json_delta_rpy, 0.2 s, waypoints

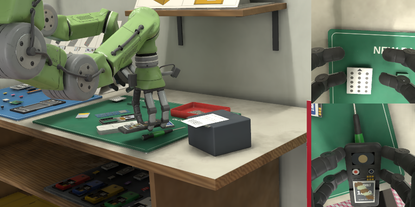R 452 -112 874, 0 0 -100, -35 -94 0, 43, tips 18 -30 145, 18 30 146, -18 30 146, -18 -29 146. L 729 285 863, 24 0 -97, 1 -100 1, 43, tips 18 30 130, 18 -30 131, -18 -30 131, -18 29 131. Base. Camera -464 -1050 1245, 69 69 -24, 69 -72 -7

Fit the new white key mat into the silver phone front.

{"right": {"position": {"x": 0.0, "y": -0.1, "z": -0.2}, "rotation": {"roll": 0.1, "pitch": 0.1, "yaw": 0.0}, "grip": 0.23, "thumb": {"thumb_x": 0.0, "thumb_y": 13.9, "thumb_z": -4.3}, "index": {"index_x": 0.0, "index_y": -20.1, "index_z": -5.1}, "middle": {"middle_x": 0.0, "middle_y": -20.2, "middle_z": -5.2}, "ring": {"ring_x": 0.0, "ring_y": 19.0, "ring_z": -5.1}}, "left": {"position": {"x": 0.0, "y": 7.9, "z": -12.4}, "rotation": {"roll": 0.3, "pitch": 0.0, "yaw": 0.6}, "thumb": {"thumb_x": 0.0, "thumb_y": -0.1, "thumb_z": 0.7}, "index": {"index_x": 0.0, "index_y": -0.3, "index_z": -0.3}, "middle": {"middle_x": 0.0, "middle_y": 0.0, "middle_z": 0.4}, "ring": {"ring_x": 0.0, "ring_y": 0.0, "ring_z": 0.4}}, "base": {"forward": -0.1, "left": 0.1, "turn_left": 0.0}}
